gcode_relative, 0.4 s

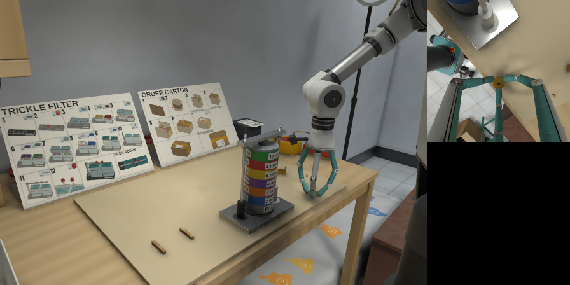R 170 -438 856, -1 0 -100, -10 -100 0, 23, tips 0 -18 198, 16 9 199, -16 9 199. Base. Camera 204 441 1301, 29 -90 -33, -95 -31 2

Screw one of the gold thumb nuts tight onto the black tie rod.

G91 G1 X4.9 Y25.8 Z83.1 A0.0 B0.0 C4.5 S8.5
M100 (index) -1.0 0.7 0.0
M100 (middle) 1.2 -1.1 -0.2
